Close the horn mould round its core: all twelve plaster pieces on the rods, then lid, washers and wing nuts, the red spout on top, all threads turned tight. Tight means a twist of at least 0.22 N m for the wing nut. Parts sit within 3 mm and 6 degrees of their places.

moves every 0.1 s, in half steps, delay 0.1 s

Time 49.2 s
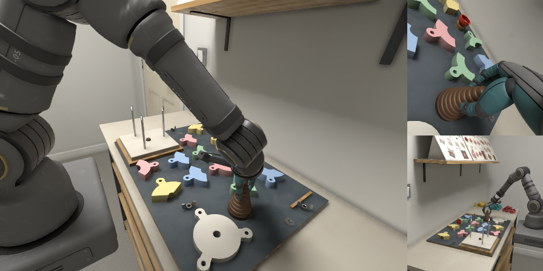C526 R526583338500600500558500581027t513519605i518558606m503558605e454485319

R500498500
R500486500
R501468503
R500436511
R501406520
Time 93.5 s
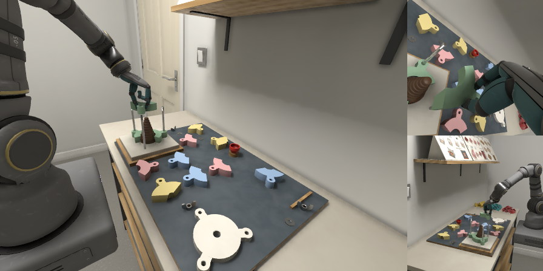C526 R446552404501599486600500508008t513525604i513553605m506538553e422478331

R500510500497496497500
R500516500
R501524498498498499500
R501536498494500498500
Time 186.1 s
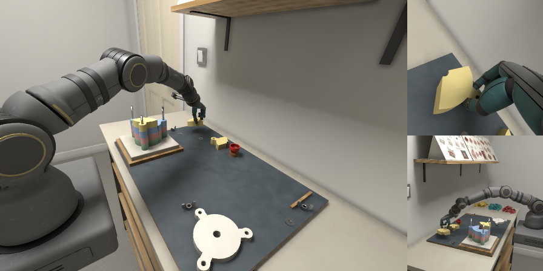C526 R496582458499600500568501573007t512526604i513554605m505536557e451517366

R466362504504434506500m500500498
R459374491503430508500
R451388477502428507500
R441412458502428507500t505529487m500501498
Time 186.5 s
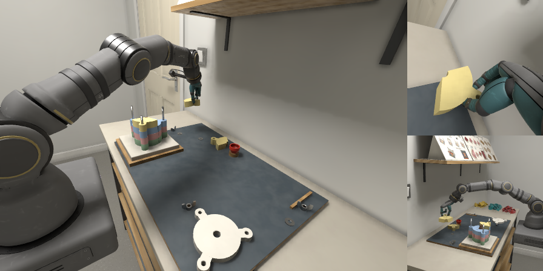C526 R489558459497600501535500594007t512526604i514554605m505536555e455511360

R431434440501428509500
R421464421499428508500
R413486407499428508500
R412508400497432507500e526462420
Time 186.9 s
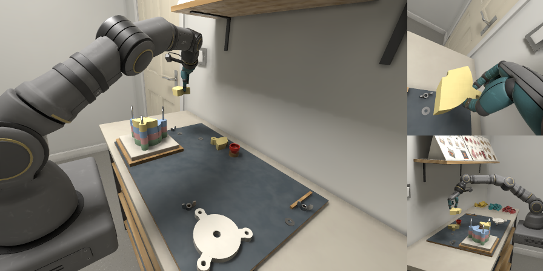C526 R477545449493600499490500599007t512526604i514554605m505537553e459504351

R415522402497438507500e524472426
R429530415497450507500e519484443
R446530434496464505500e513490460
R468524460497478503500e509498478
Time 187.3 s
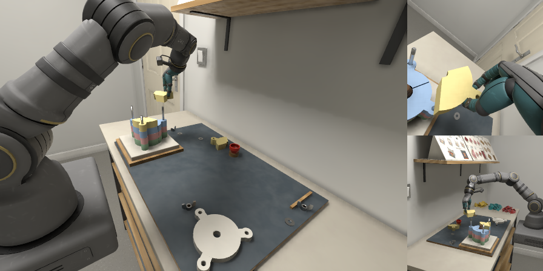C526 R462548432491599495452500588007t512526604i514554605m505537553e463497337

R484516479
R495508492499496502500
hold
Rt506529487
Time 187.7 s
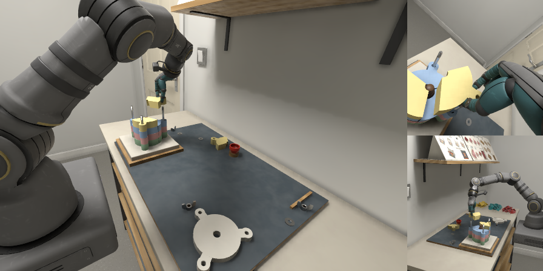C526 R457551427491599494444500583007t512526604i514554605m505537553e464496334

R501498498499500502500
hold
hold
R503500499
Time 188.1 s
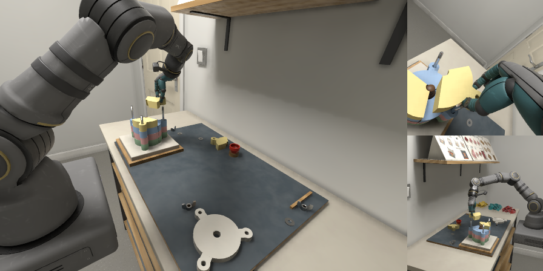C526 R457551427490599493443500582007t514526604i514554605m505537553e464497334

R501502496499502502500
R501506496499504504500
R500510496499506504500
R501518496499506504500
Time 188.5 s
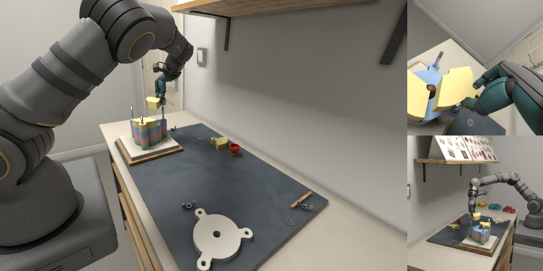C526 R457552427489599493444500583007t514526604i514554605m505537553e464497333

R501522496500504500500
R501524496505502493500
R499524497509500486500
R498520495516500476500
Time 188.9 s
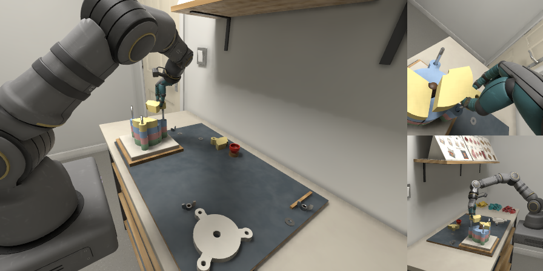C526 R457556426489599494447499585007t514526604i514554605m505537553e465497333

R496516494518500470500
R496512494521500467500
R496510494520500469500
R498508495516500474500
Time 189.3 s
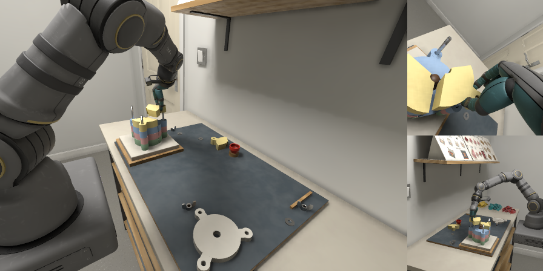C526 R457560426506600504447499584007t514526604i514554605m505537553e461492329

R500506496512500481500
hold
hold
hold
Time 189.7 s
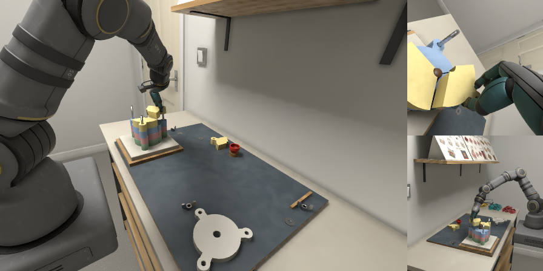C526 R457561426519597513446499584007t514526604i514554605m505537553e457488326

hold
R501502496500498500500
R503506497500494500500
R503514497500494500500
R503524497500494500500
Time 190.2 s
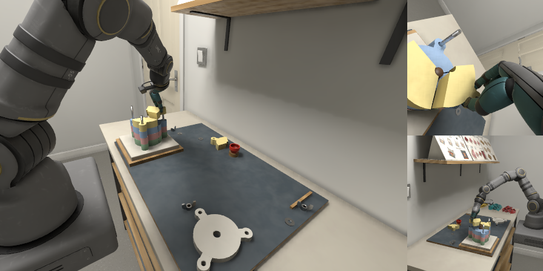C526 R457562426519597514444499583007t514527604i514554605m505537553e458489326

R501534498
R503534499
R501526498
R501514496
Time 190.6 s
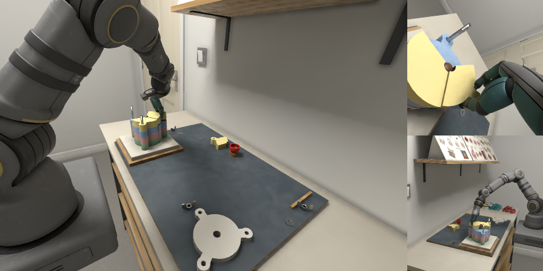C526 R457567426519597514443499582007t514526604i514554605m505537553e460491327

hold
hold
R503504499t502522491i503477490
Rt501508498i501492498
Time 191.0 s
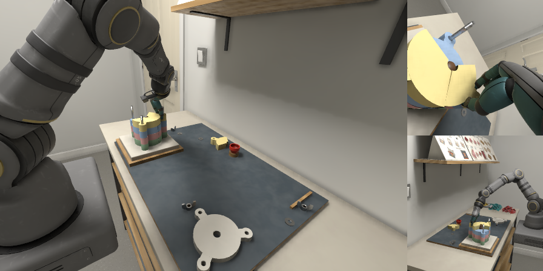C526 R457568426519597514443499582007t514526604i514554605m505537553e461491328

Rt500499500i499500500
R499500497i497501500
R501490498t500498500i499501500
R501474498t500498500i499502500
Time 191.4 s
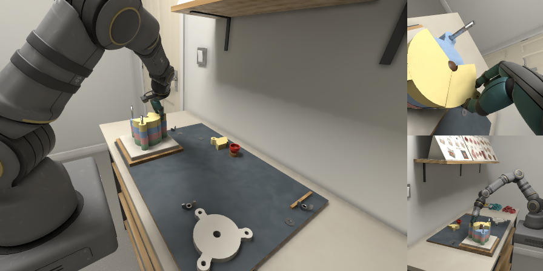C526 R457569426519597514443499582010t514524604i514557606m505537553e461492328

R503452499t500493500i500505500m500500501
R502432501t499492500i499507500m500499505
R509414504500502500500t499494500i499504500m500500505
R518408509499506502500i499501500m500500505
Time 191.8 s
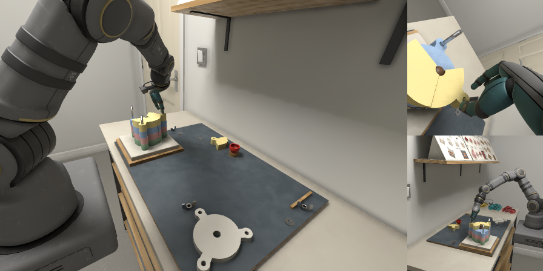C526 R457559426519597514443499582019t514518604i513563606m505537556e459489326

R541414522497514503500m500500505
R567426536496524505500
R599446550497536507500m500500502
R622464557496546509500m500500501
